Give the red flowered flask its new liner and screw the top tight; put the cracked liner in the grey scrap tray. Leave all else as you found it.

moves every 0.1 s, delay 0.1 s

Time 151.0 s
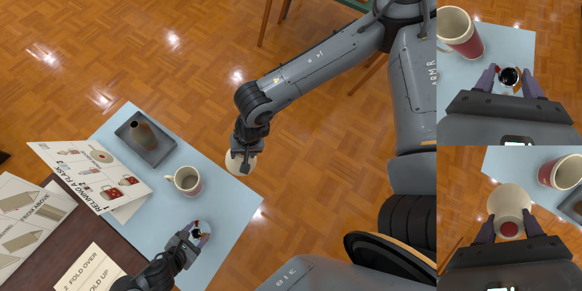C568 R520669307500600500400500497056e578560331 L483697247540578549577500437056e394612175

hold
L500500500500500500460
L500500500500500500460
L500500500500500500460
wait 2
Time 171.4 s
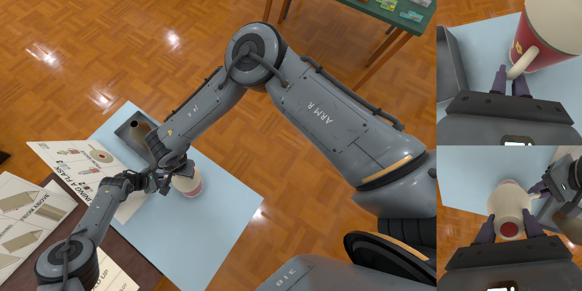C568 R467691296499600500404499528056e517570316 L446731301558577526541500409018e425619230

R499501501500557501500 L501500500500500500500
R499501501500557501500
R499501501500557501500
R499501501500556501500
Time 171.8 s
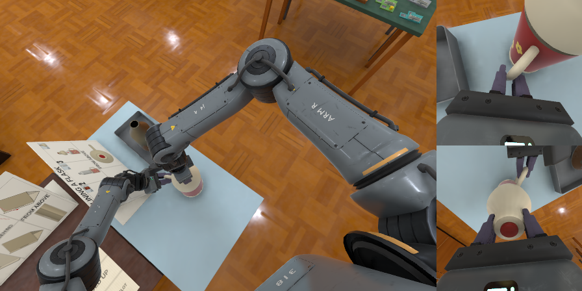C568 R467692296500600501460499592056e524581319 L446731301558577526541500409018e426619230

R499501501500556501500
R499501501500557501500e507513501
R499501501500557501500
R499501500501556501500
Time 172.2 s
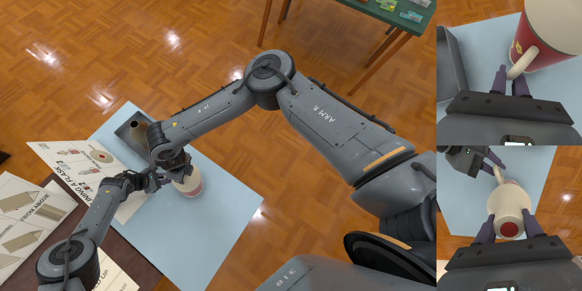C568 R467691296501600500544499590056e527587319 L446731301558577526541500409018e425619230

R499501500501556501500e507514499
R499501501500557501500
R499501501500557500500e503507499
R499501500501557500500e501503499
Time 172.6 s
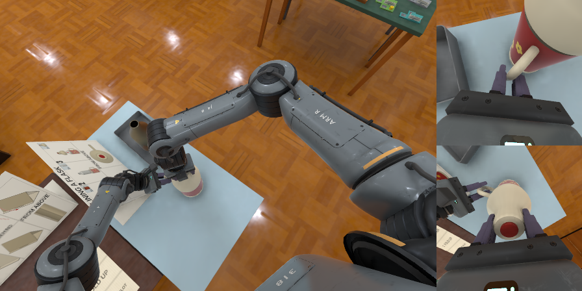C568 R467691296501600500597499525056e530594319 L446731301558577526541500409018e425619230

R499501500501557500500e500499500
R499501500501556500500
R499501500500556500500e501504499
R500501500500557500500e499497501
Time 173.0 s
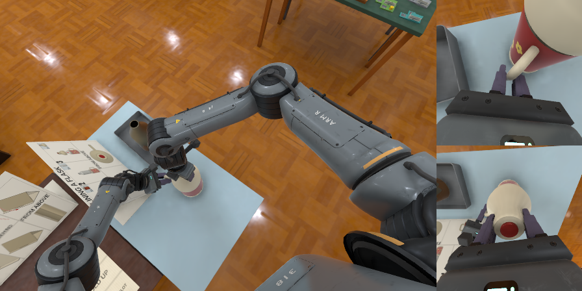C568 R467692296501600499582499442056e531595319 L446731301558577526541500409018e425619230

R499501500500556500500
R499501500500556500500e501501500
R499501500500556500500e501501500
R499501500500557500500e500500500
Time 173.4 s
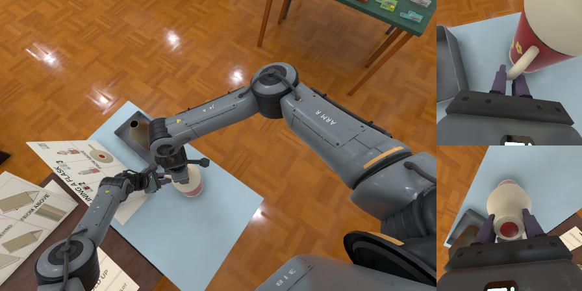C568 R467692296500600499509499400056e531595319 L446731301558577526541500409018e425619230

R499501500500557500500
R499501500500556500500e505510498
R499501500500555500500
R499501500499543500500
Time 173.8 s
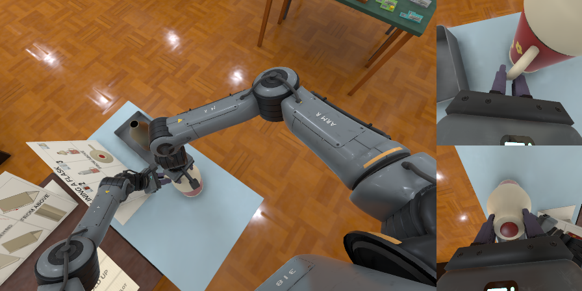C568 R467692296500600500430500429056e532598318 L446731301558577526541500409018e425619230

R500501500499526501500
R500501500500517501500
R498501499500515501500e503510496
R498501499499514500500e508528488
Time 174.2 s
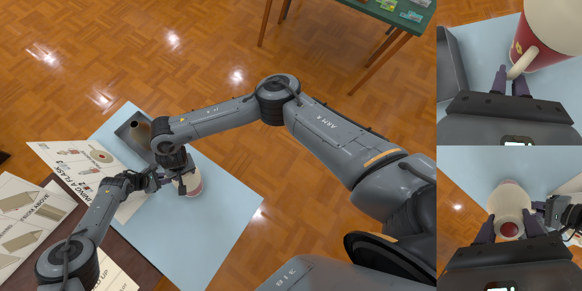C568 R467692296499600500407499462056e534602317 L446731301558577526541500409018e425619230

R499501500499508501500e509528488
R499501500500502501500
R499501500
hold
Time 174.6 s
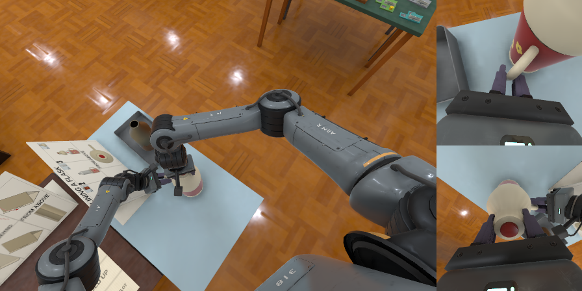C568 R467692296500600500404500472056e536610314 L446731301558577526541500409018e426619230

R499501500500500501510
hold
hold
hold
hold
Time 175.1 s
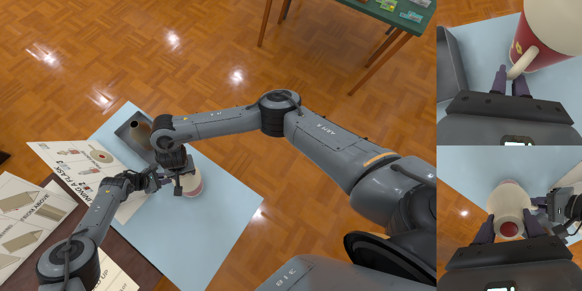C568 R467692296499600500404499473065e536610314 L446731301558577526541500409018e426619230

R500500499
R500500499500497500500
R500500499500484500500e495484507
R499500499500469500500e490467514
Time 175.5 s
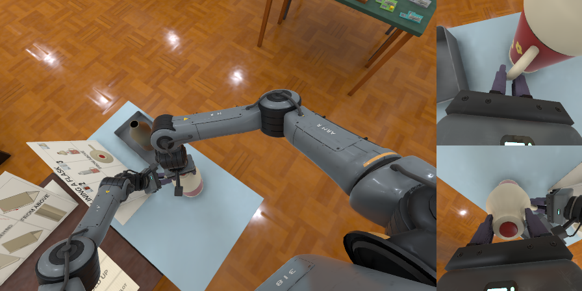C568 R467692296499600500405499468066e536610314 L446731301558577526541500409018e426619230

R500499501500456500500e489467512
R501499500500447500500
R501500500500444500500e493483504
R500500500500443500500
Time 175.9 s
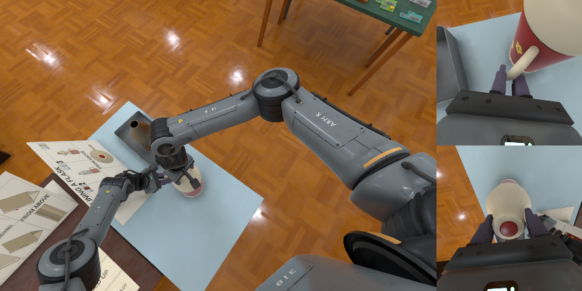C568 R467692296499600500449499414066e532598318 L446731301558577526541500409018e426619230

R500499500500443500500
R500500500500444500500
R500500500500444500500
R500500500500443500500
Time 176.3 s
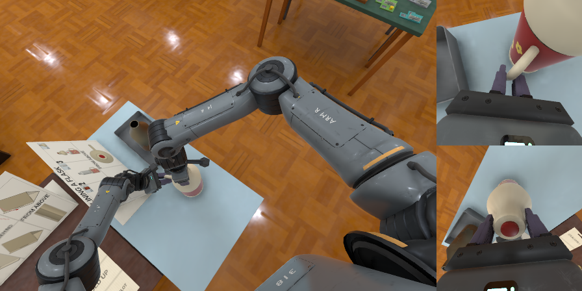C568 R467692296500600499532499405066e529592319 L446731301558577526541500409018e426619230

R500500500500443500500
R500500500500444500500
R500500500501444500500e491482499
R500500500501443500500
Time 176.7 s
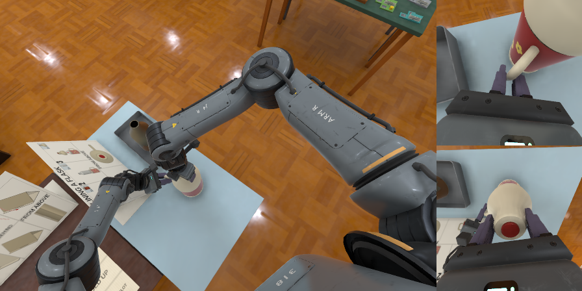C568 R467692296501600500593499463066e526586319 L446731301558577526541500409018e426619230

R500500500500443500500
R500499500500443500500e490481497
R500499500500444500500
R500500500500444500500e495492498
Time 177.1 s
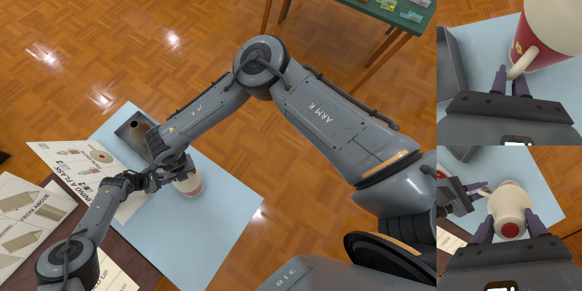C568 R467692296501600501588499548066e521578318 L446731301558577526541500409018e425619230

R501500500500444500500e502500501
R500500500500444500500e502501501
R499500500500443500500e502501501
R499500500500443500500e502501501
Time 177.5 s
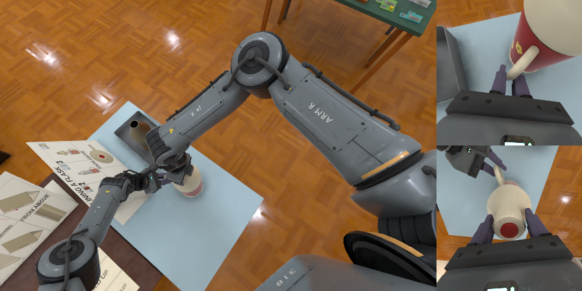C568 R467692296500600501521499598066e520576318 L446731301558577526541500409018e426619230

R500500500500443500500e502499501
R500500500500444500500e502499501
R500500500500444500500e502500501
R500500500500443500500e500498500
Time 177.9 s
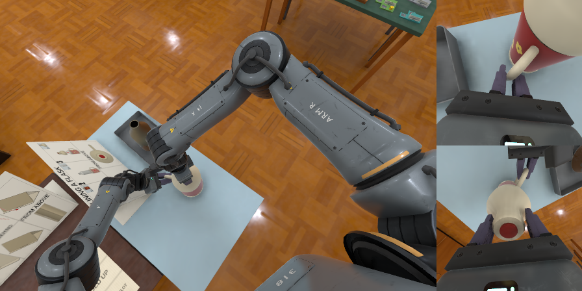C568 R467692296499600501439499579066e521576318 L446731301558577526541500409018e425619230

R500500500500443500500e500496500
R500500500500444500500
R500500500500443500500
R499500500500445500500
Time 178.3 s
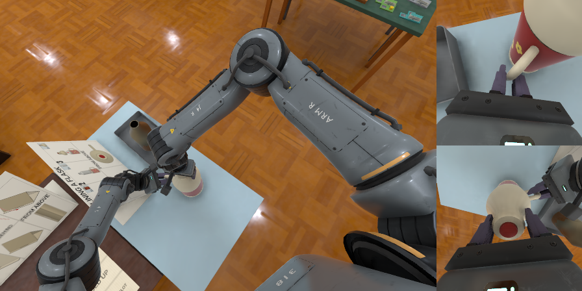C568 R467692296499600500400499505066e520574317 L446731301558577526541500409018e426619230

R500500499500453500500e482476487
R500500498500464500460e470462474
R500499500500480500460e475469476
R500498501500494500460
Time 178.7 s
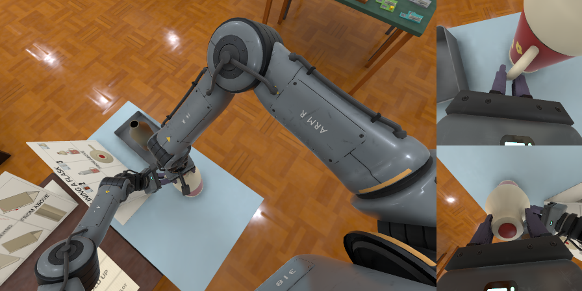C568 R467692295499600500417499444066e510562310 L446731301558577526541500409018e425619230

hold
R500500500500500500460
R499500500500500500490
R499500500500502500490
R499500500500514500490
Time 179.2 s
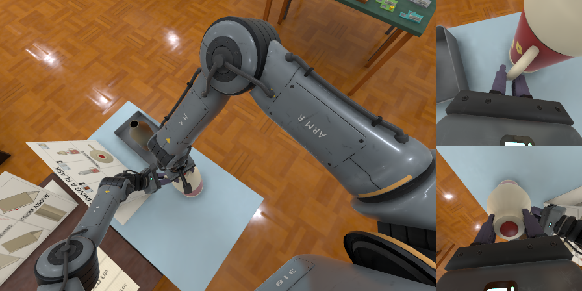C568 R467692296499600499418499442056e508559308 L446731301558577526541500409018e425619230

R499500500500530500500
R499500499500543501500e518519518
R499501499500552501500e526532523
R499501500499556501500e529540522
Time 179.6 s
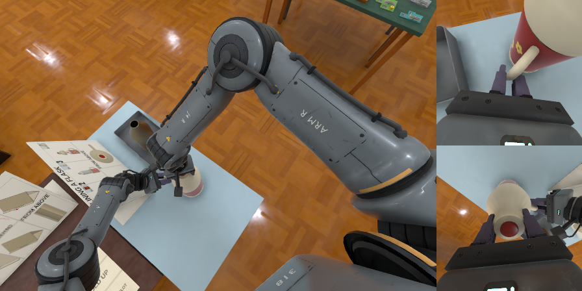C568 R467692295499600500402500480056e512564312 L446731300558577526541500409018e426619230

R499501501499557501500
R499501501499557501500
R499501500499557501500
R499501500499556501500
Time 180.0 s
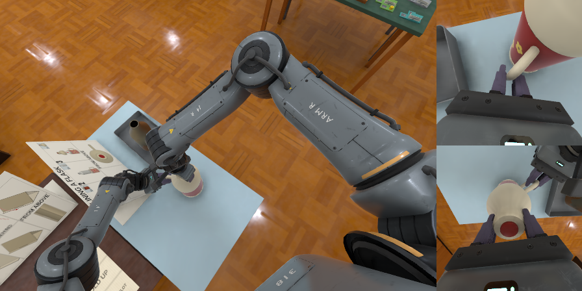C568 R467692296500600501421499561056e521577318 L446731301558577526541500409018e425619230

R499501500500556501500
R498501500500557501500
R498501500500557501500
R498501500500557502500e507514500
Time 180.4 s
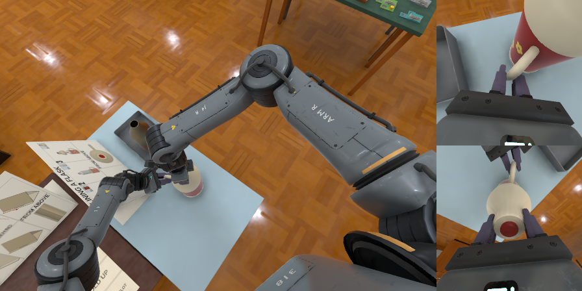C568 R468692295501600501495499600056e525585319 L446731301558577526541500409018e425619230

R498501500500556502500
R498501501500556501500
R498500501500557501500
R499501500500557501500
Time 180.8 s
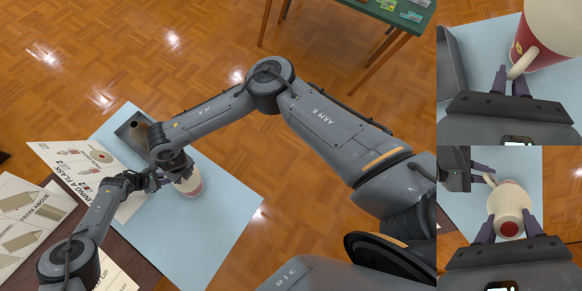C568 R468693295501600501573499569056e528592319 L446731301558577526541500409018e426619230

R499500500501557501500e503507499
R498500501501557501500e501501500
R498500501500557501500e498498500
R499500501501556501500e500500500
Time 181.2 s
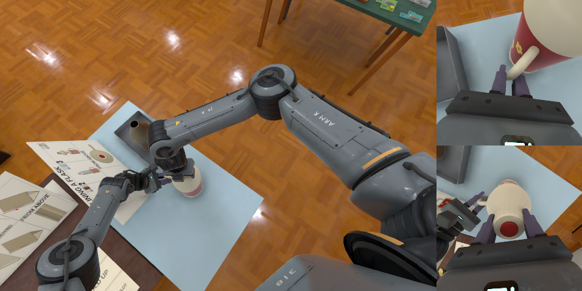C568 R468693295501600500599499488056e530596318 L446731301558577526541500409018e426619230

R499501500501556500500e502502500
R499501500500557500500e500501500
R499502500500557500500e502503500
R499503500500556500500e501501500
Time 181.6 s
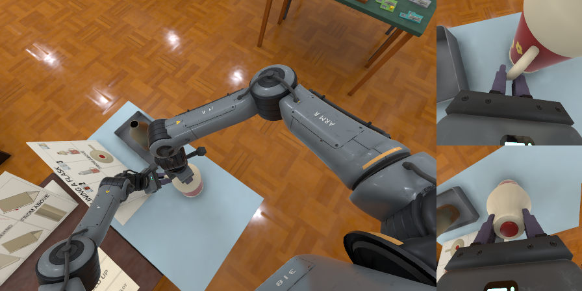C568 R467693295501600499555499416056e531596318 L446731301558577526541500409018e426619230

R500503500500555500500
R500503500500548500500e501501500
R500503499500539500500
R500503499500530500500
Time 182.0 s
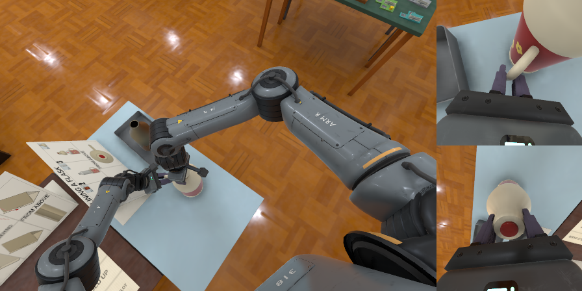C568 R467693296500600499477499403056e532597318 L446731301558577526541500409018e426619230

R500503499500524500500
R500503500500519500500
R499503499500515500500
R500503501500510500500
